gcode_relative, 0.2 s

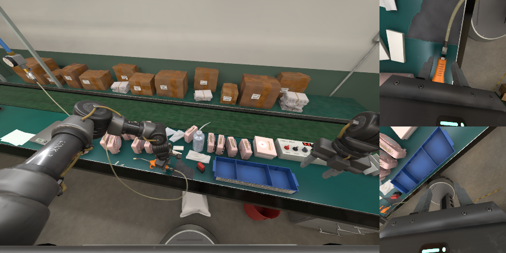R 336 -447 307, 0 0 -100, -60 -80 0, 56. L 487 138 32, 0 0 -100, -93 37 0, 44. Base. Head 0 46. Camera 131 0 738, 70 0 -72, 0 -100 0

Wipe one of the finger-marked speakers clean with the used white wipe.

T2 G91 G1 X-0.3 Y0.1 Z34.9
